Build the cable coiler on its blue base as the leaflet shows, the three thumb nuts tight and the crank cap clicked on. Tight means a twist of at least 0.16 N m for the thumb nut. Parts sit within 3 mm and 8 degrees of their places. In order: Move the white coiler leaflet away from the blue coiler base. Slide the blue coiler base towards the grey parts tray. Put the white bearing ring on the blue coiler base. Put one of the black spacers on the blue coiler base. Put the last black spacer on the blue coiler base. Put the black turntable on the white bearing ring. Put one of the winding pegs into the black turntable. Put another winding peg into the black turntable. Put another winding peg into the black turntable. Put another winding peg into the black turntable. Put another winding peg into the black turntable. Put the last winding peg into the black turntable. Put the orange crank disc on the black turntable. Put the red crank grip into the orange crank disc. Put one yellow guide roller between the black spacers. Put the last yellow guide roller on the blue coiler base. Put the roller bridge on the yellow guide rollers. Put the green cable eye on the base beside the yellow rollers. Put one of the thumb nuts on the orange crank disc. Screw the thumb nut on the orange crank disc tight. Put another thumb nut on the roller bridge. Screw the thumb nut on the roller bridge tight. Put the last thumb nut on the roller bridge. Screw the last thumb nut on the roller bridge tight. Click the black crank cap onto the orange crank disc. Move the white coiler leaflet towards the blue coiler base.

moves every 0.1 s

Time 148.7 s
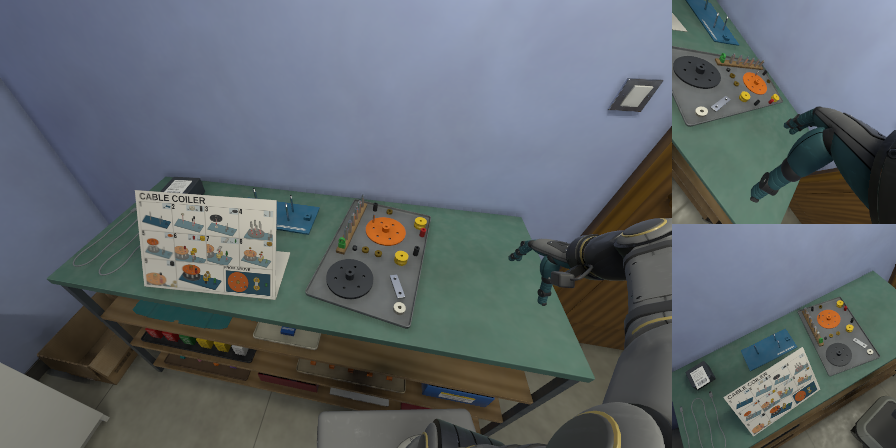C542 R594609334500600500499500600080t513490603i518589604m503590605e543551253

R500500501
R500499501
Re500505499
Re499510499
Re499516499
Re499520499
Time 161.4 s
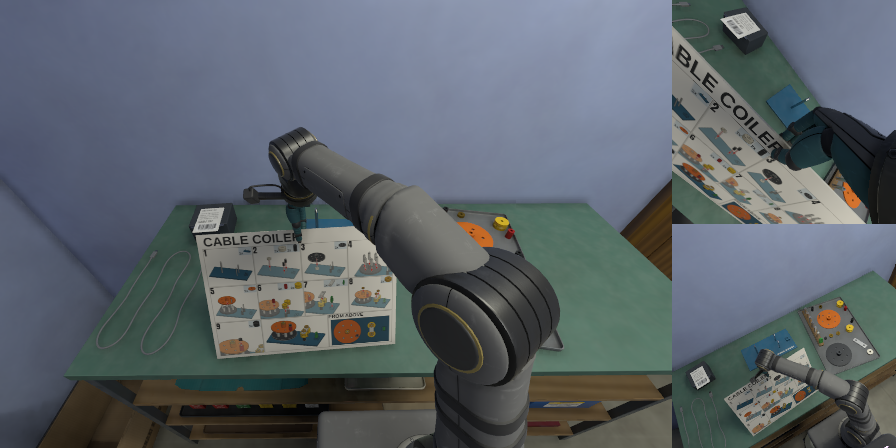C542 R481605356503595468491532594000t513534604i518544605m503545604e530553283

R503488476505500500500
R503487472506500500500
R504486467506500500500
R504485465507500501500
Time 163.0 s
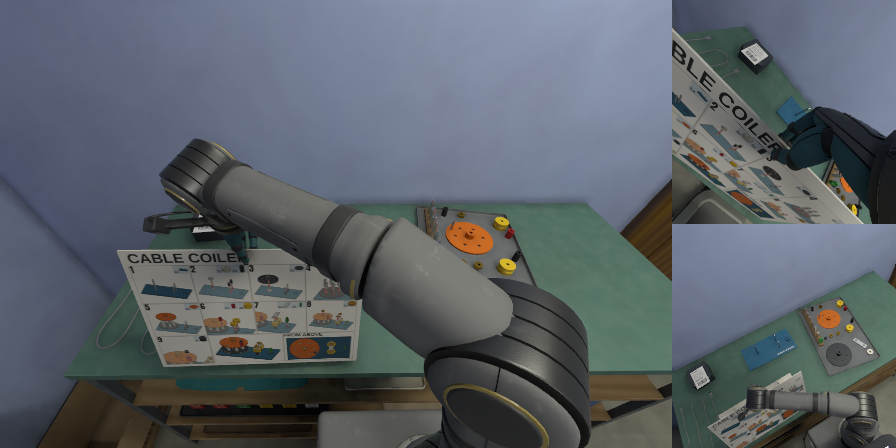C542 R460593333501598480497520598000t513534604i518543605m504544604e529551273

R483499496
R487499497
R492499498500501500500
R495498499
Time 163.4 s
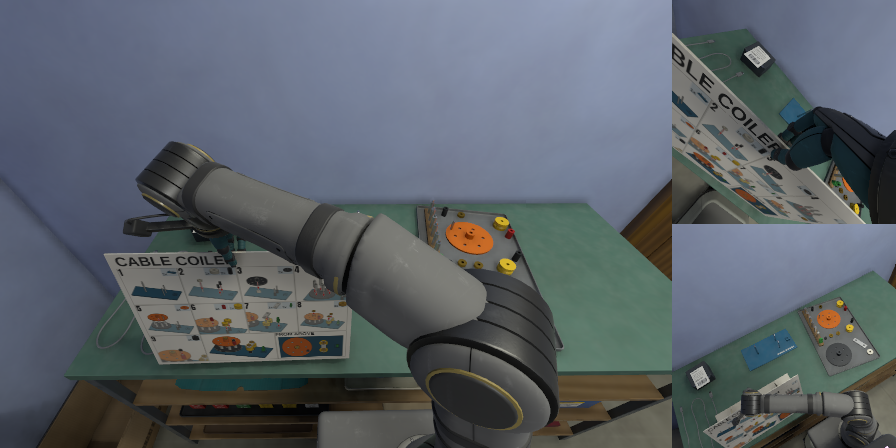C542 R456593332500598480498520598000t513534604i518543605m504544604e527552276

hold
hold
hold
hold
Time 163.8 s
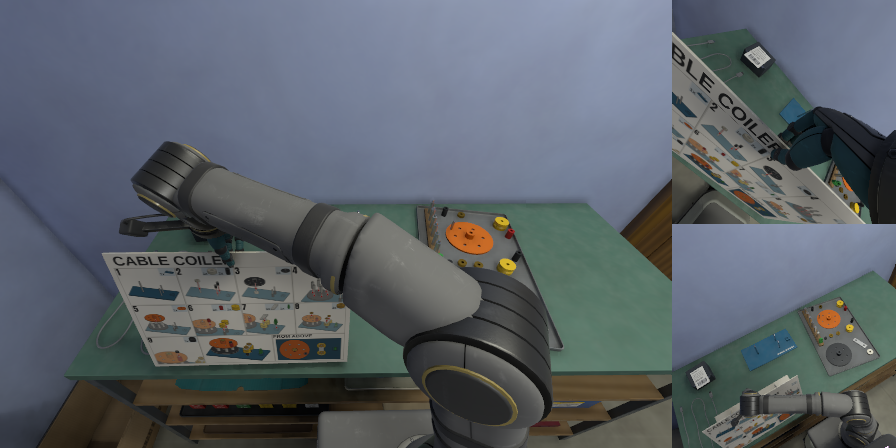C542 R455593332500598480499520598000t513534604i518543605m504544604e526552277

R502500501t503523489i498484492m500491495
R503501502
R504503503
R505505505
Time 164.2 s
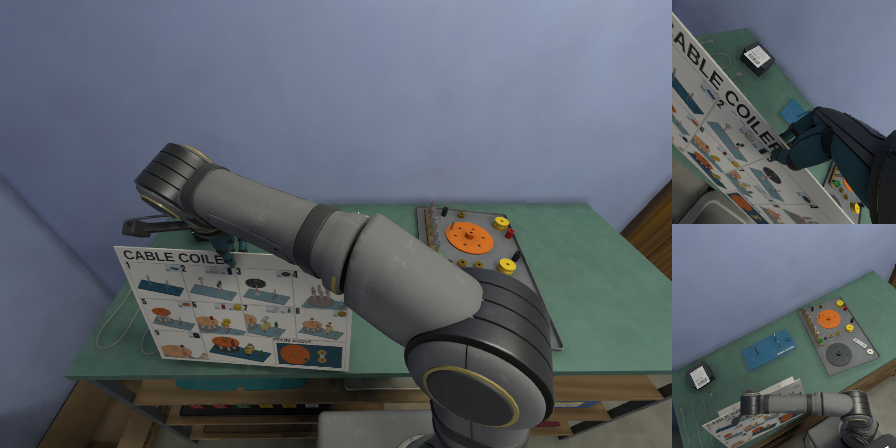C542 R456594332500598480499520598000t513534604i517544605m501543604e527552276

R506508506
R507511507
R505512509
R504511510499500500500
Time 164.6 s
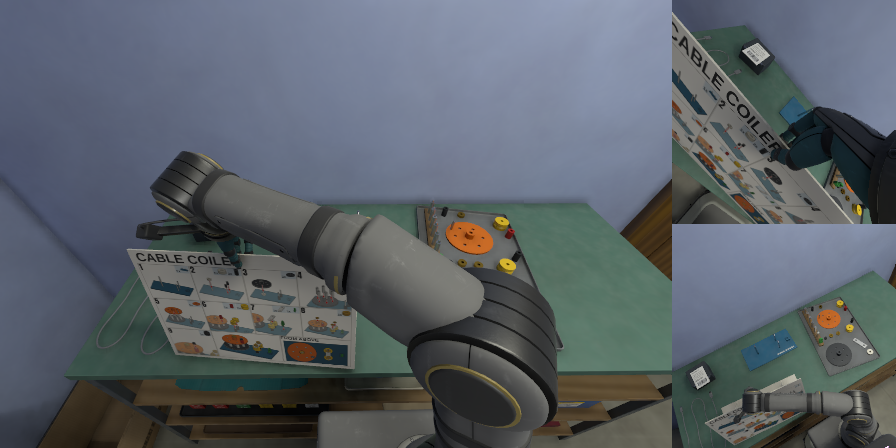C542 R457597334500598481499519598000t513534604i517544605m501543604e527552276

R502509513498500500500
R501507517497500500500
R501506519496500500500
R501506521496500500500
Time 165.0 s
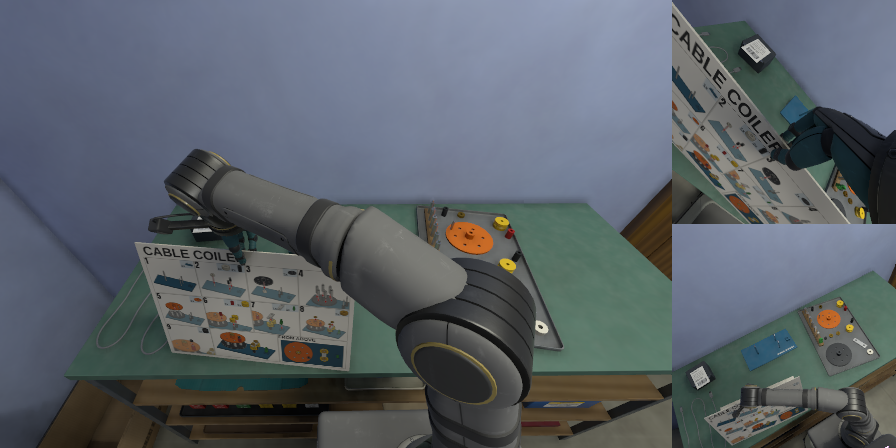C542 R457600338501598478499522598000t513534604i517544605m501543604e526553280

R501507520496500500500
R501507520496500500500
R501508520496500500500
R501508520496500500500
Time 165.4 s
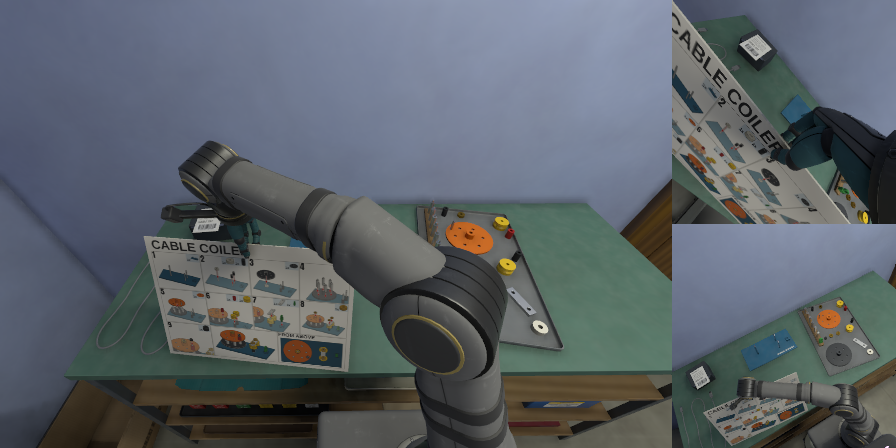C542 R457602344501596473499527596000t513534604i517544605m501543604e524555285

R501508519496500500500
R501508518496500500500t502523489i499483491
R500508515
R500506513497500500500
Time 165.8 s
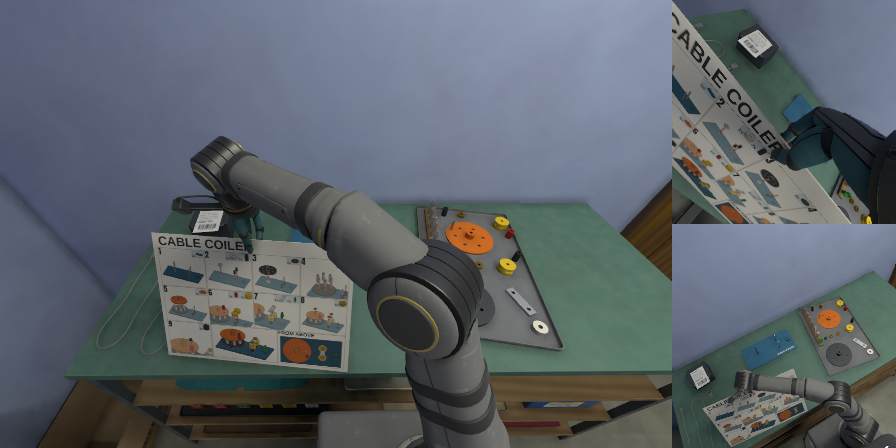C542 R457605350501595469499531595000t513534604i518544605m501543604e521558290

R501504510
R501503507
hold
hold
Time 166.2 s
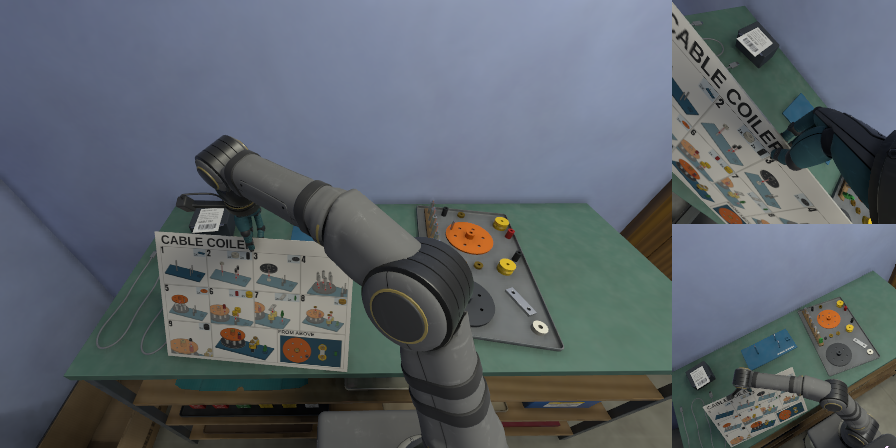C542 R457606352501595467499533595000t513534604i518544605m501543604e520560293

Rt501523489m503491495
hold
hold
Rt500512495i499491496m500495497
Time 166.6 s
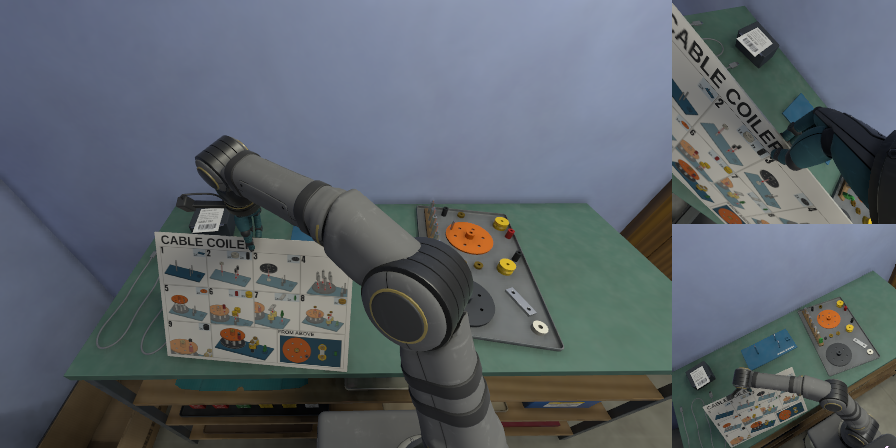C542 R457606352501595468499532595000t513534604i518544605m504543604e520560293

Rt499500500i499500500m498499500
Rt500499500i500501500m498501500
Rt500498500i500501500m499501500
Ri500502499m500502499
Rt500498499i500502499m500502499
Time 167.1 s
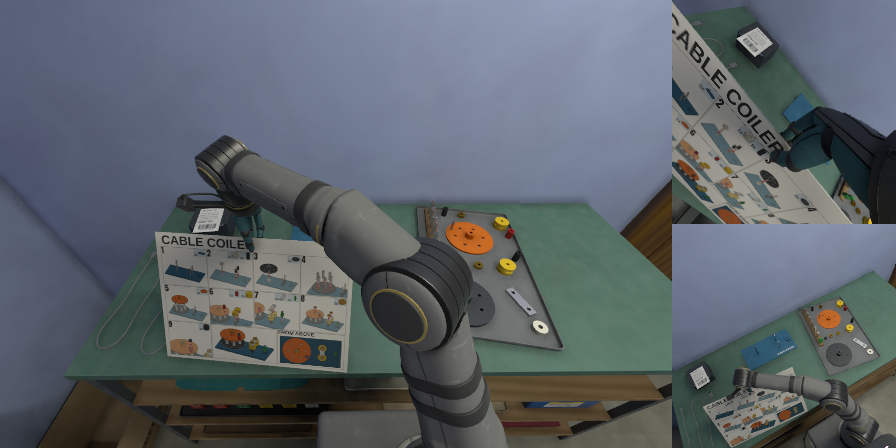C542 R457606352501595468499532595002t513531604i518547605m502546605e520560293

Rt500492500i500509500m499510500
Rt500486501i500517500m500515500
Rt500482501i500519500m501517501
Rt500486500i500514500m502514501
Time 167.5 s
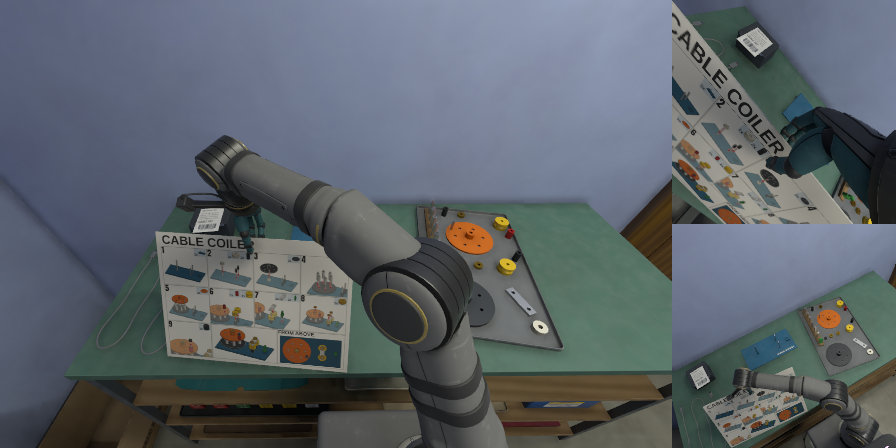C542 R457606352501595468499532595022t513522604i518558605m501557604e520560293

Rt500491500
Ri500502500
hold
hold
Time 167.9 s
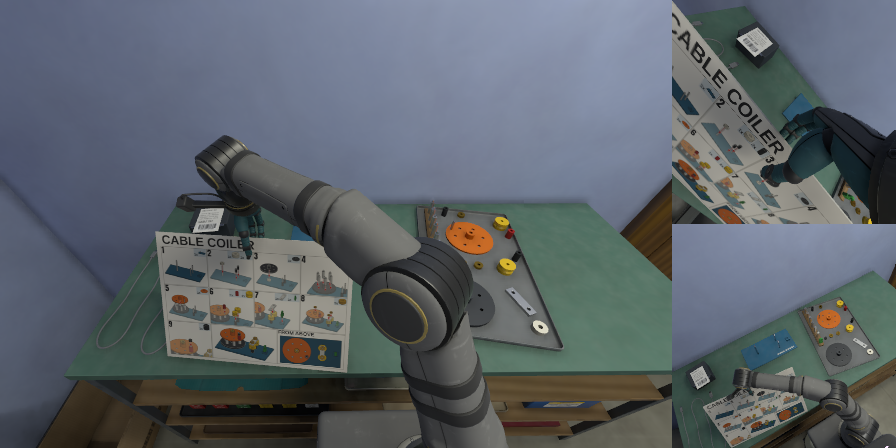C542 R457606352501595468499532595044t513511605i518568605m503567605e520560293

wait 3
R501499500
R501497501
R501495502
R501490505
R501485508
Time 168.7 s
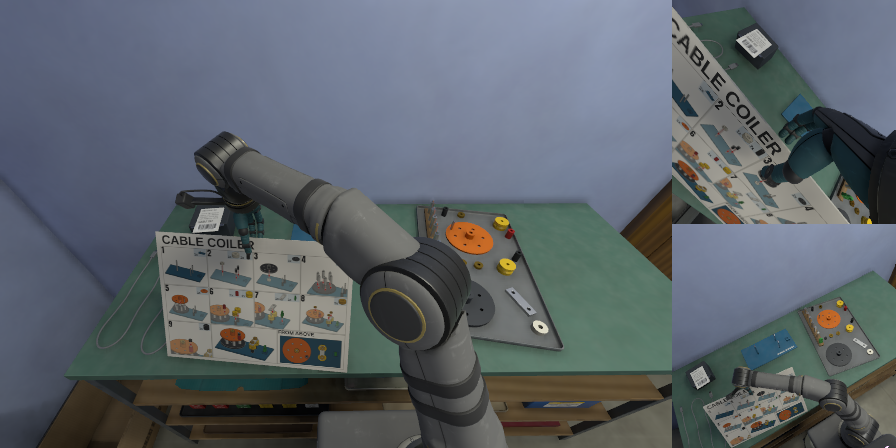C542 R457605353501595468499532595044t513511605i518568605m503568605e520560293

R501477509
R501469507
R502466504
R502466502
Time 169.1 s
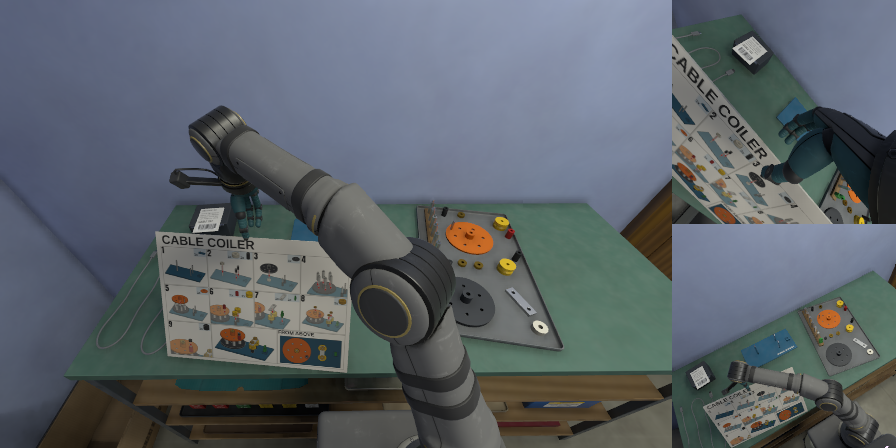C542 R457596355501595468499532595044t513511605i518568605m503568605e518562295

R502472501
R501479501
R501487500
R501493500
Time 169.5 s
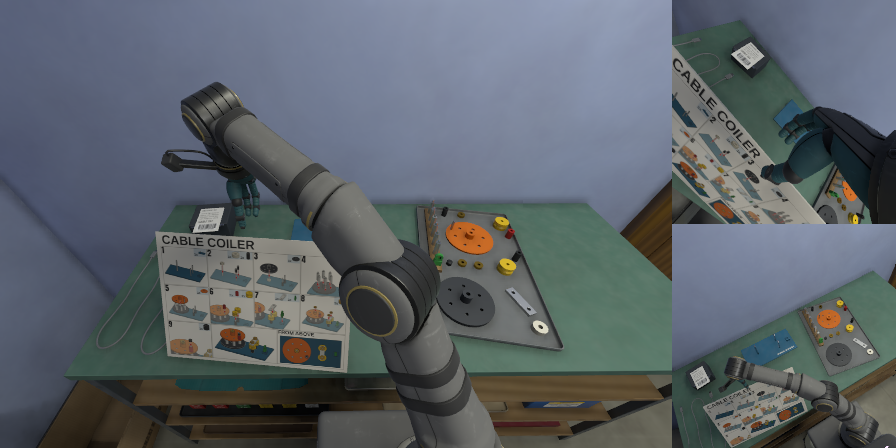C542 R457590355501595468499532595044t513511605i518568605m503568605e515564297

hold
hold
hold
B500499500
B500492500
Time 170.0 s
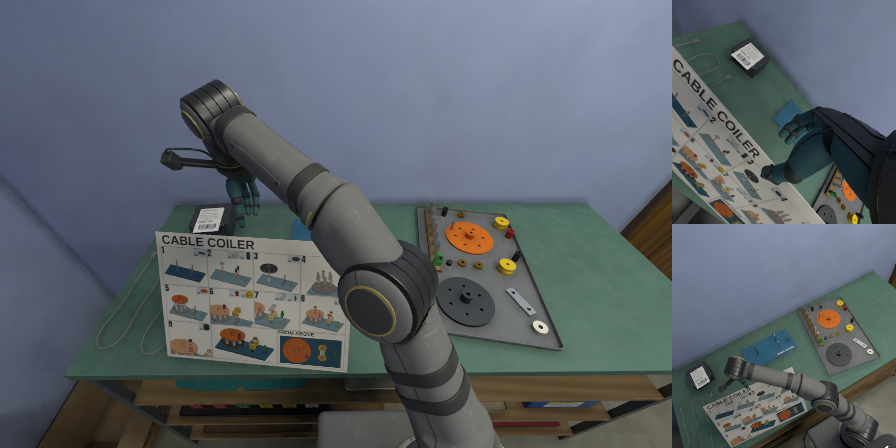C542 R457589355501595468499532595044t513511605i518568605m503568605e515565297

B500479499
B501463499
B501451499
B501443499
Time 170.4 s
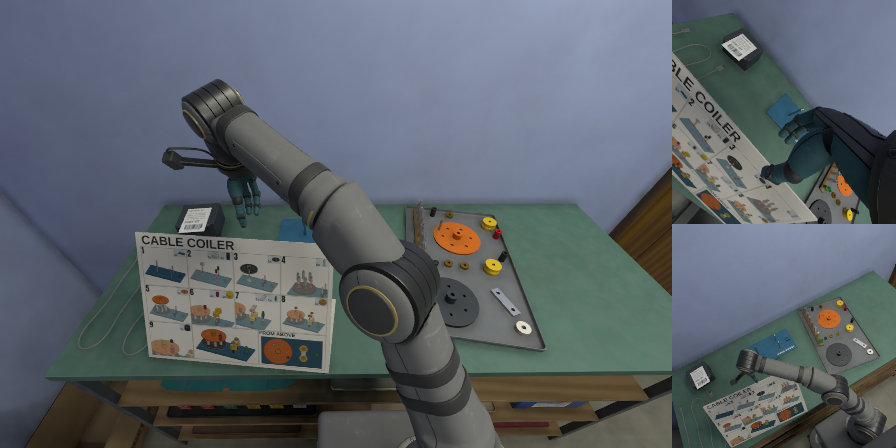C543 R461587353501595468499532595044t513511605i518568605m503568605e518563294

B500440498
B500442498
B501450499
B501461499
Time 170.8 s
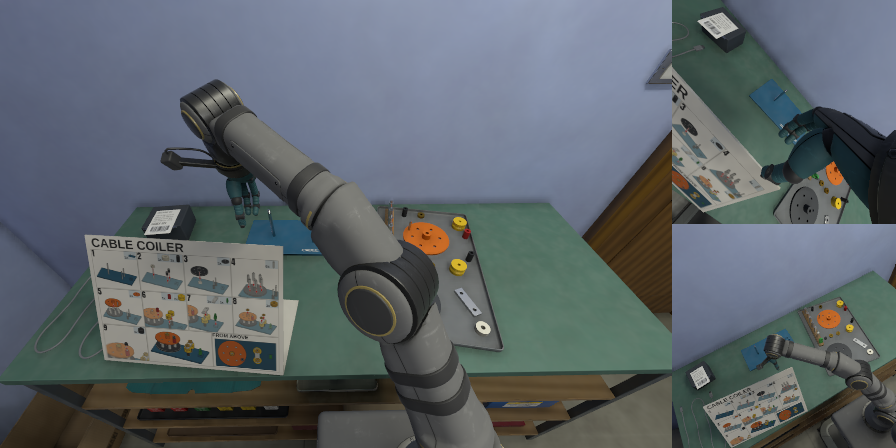C543 R459589351501595468498532595044t513511605i518568605m503568605e517565293

B500475499
hold
hold
hold
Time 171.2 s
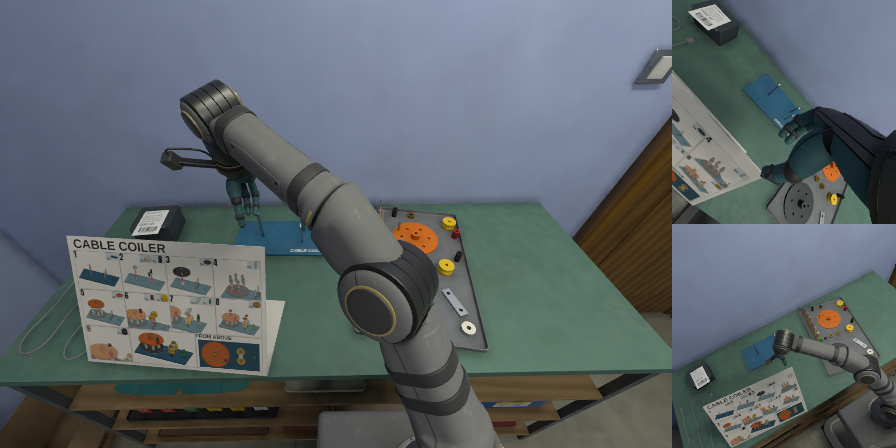C543 R458592351501595468499532595044t513511605i518568605m503568605e515568293

hold
hold
hold
hold
R503500505501499501500t500505500i500496500m500496500
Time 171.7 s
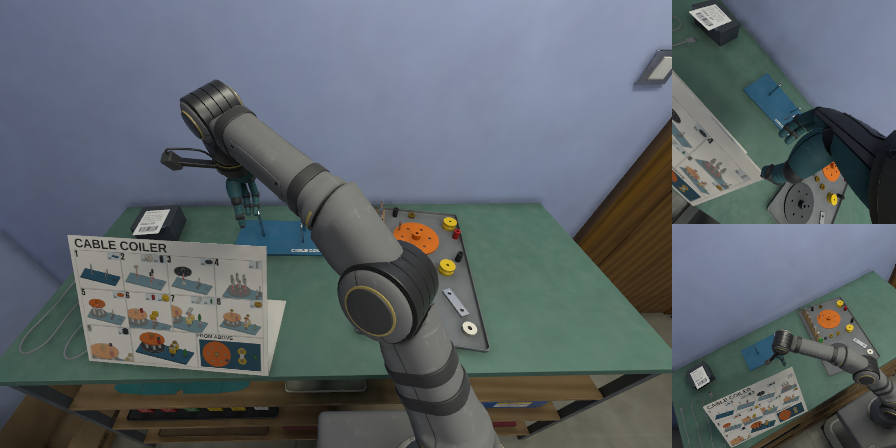C543 R459590347501595468498532595044t513511605i518568605m503568605e517565289

R505502511502499502500t500511500i500490500m500490500
R510507523503498503500t500504500i500498500m500499500
R515514535504497505500t501512498i500493499m500497499
R519523546505495506500t500503500i500497500m500496500
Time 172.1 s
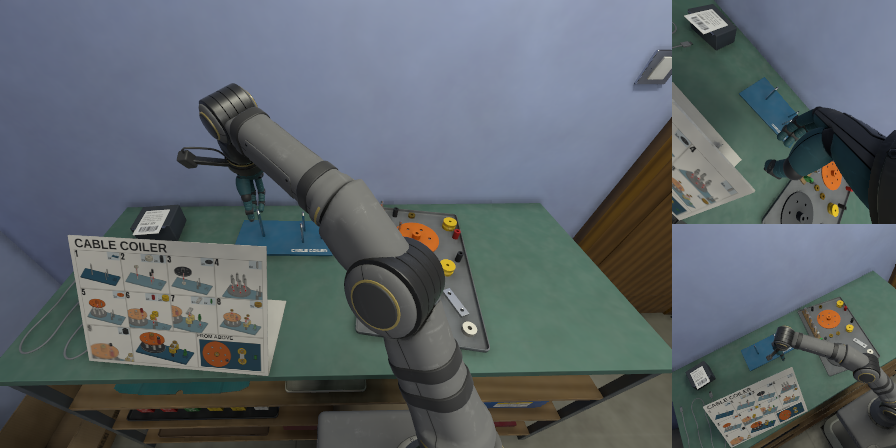C543 R461592353499595470495530595031t513518604i518562605m503563605e519565291

R522531553506494507500t500504500m500495500
R523537557507494508500i500497501m500496501
R523541558507494509500t500508498i500495499m500498499
R521544558507494510500t499500500i500499500m500499500
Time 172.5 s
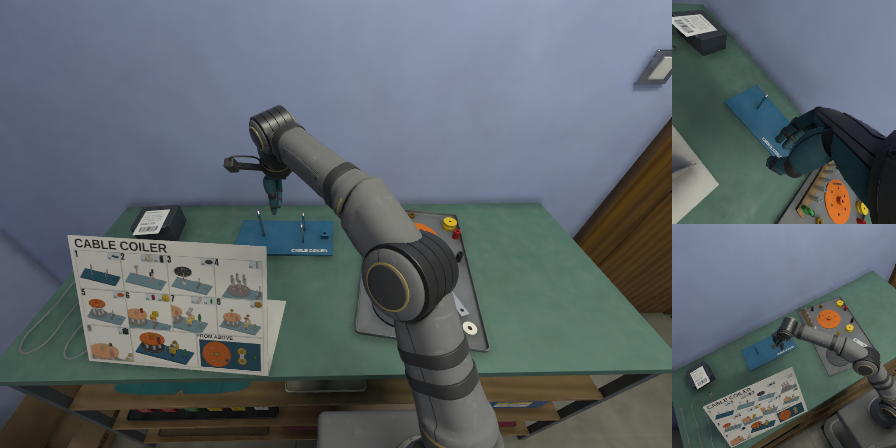C543 R467602370493597476487523596021t513523604i518557605m503558605e524567296

R519545557507493510500t500499500i500499500m500499500
R517546557507493510500i500501501
R516548556507492511500
R515551555507492512500
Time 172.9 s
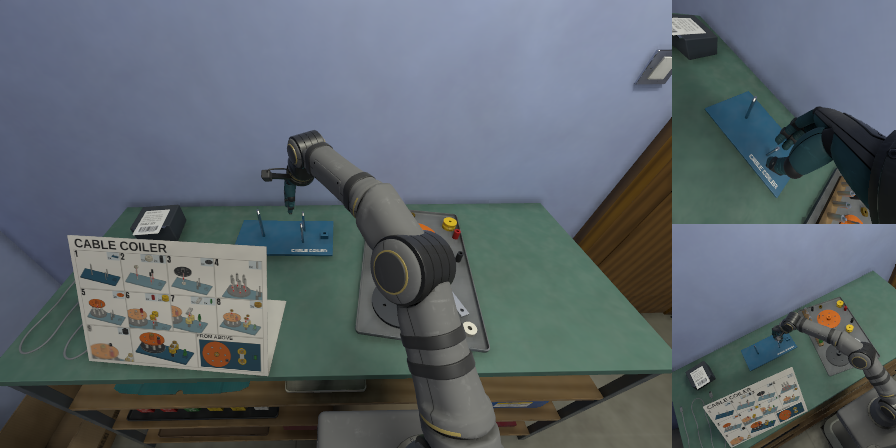C543 R472619389484597482476514596021t513522604i518557606m503557605e528575304

R513553552507491513500
R510553543507491513500
R508551533507491512500
R506541521506493510500
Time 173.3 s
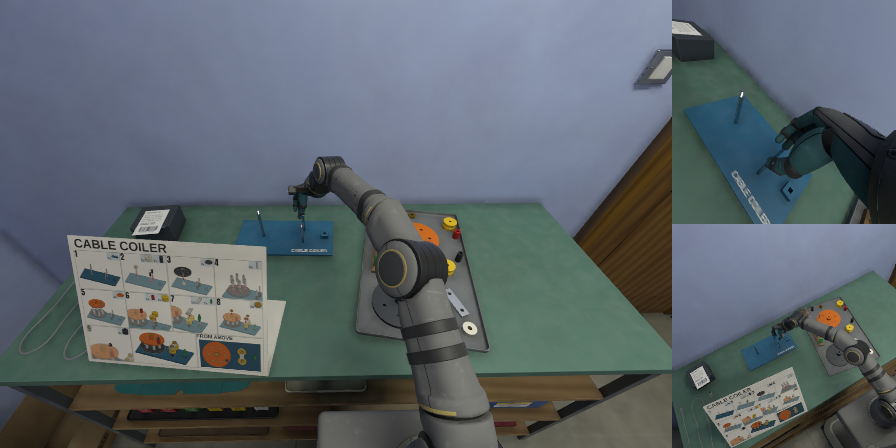C543 R474633401474595485467506594021t513522604i518556606m503557605e531587313

R504530512504495507500
R502517505502497505500
hold
hold
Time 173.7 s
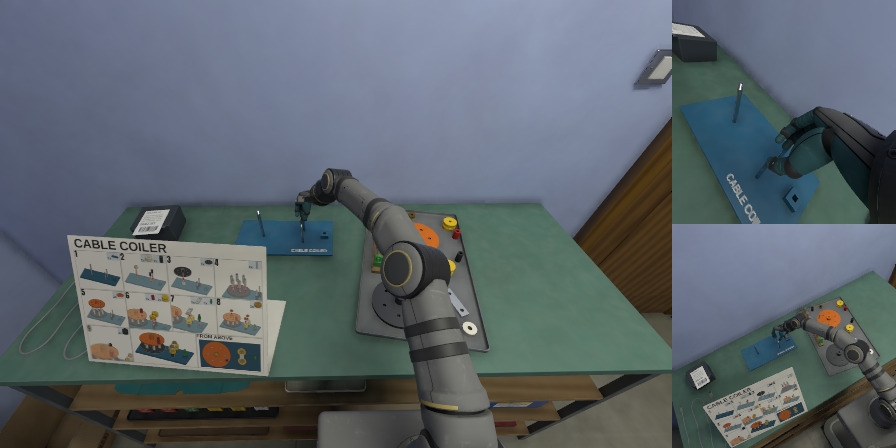C543 R475641405469594487462500593021t513522604i518556606m503557605e534592316

hold
hold
R500503499
R500508498
R500518498
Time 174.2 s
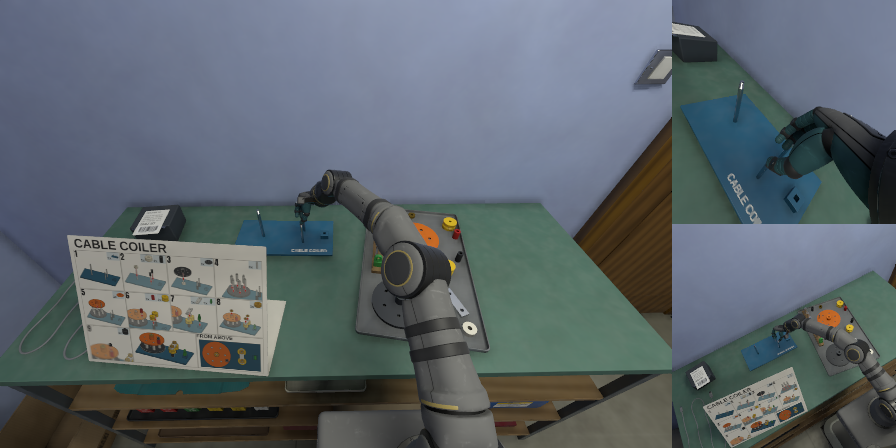C543 R475641404468594487462500593021t513522604i518556606m503557605e534592316

R501527499
R501535499
R501536500
R500531499
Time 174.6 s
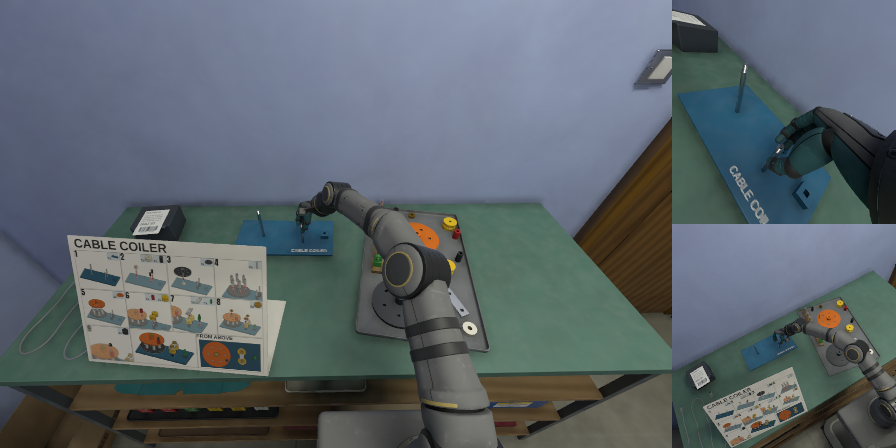C543 R475651404468594487462500593021t513522604i518556606m503556605e535595317

R500522500
R500514500
Rm500502500
R501502500500500499500
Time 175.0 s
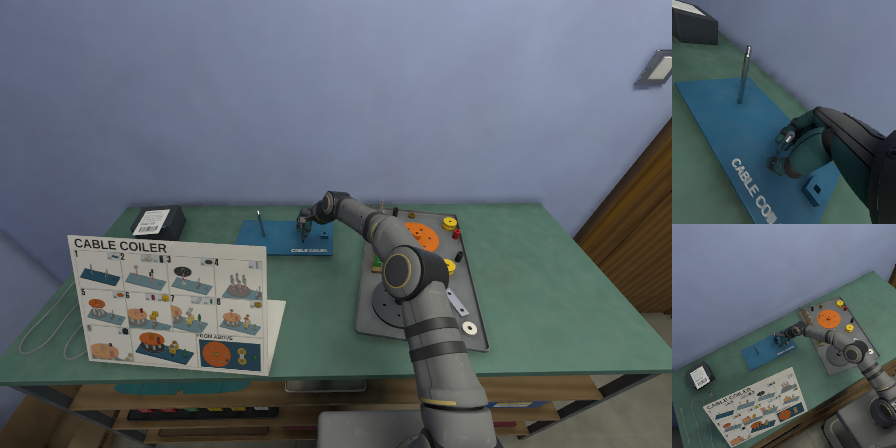C543 R474657404468594487462500593021t513522604i518556606m503555605e535597318

hold
hold
Rm500502500
Rt500502500i500496499m500498500
Rt500504500i500494499m500496500
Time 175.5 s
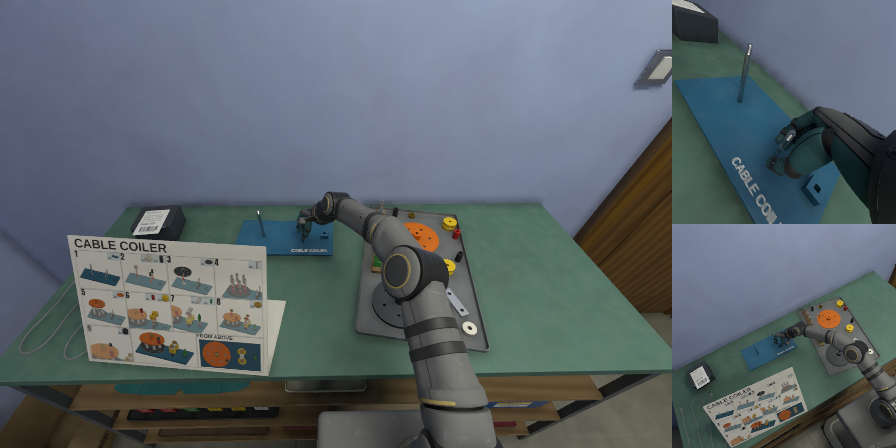C543 R475657404469594487462500593020t513523604i518556605m503556605e535596318

Ri500494500m500496500
Rt500504500m500495500
Rt500503500i500496500m500495500
Rt500503500i500495500m500495500
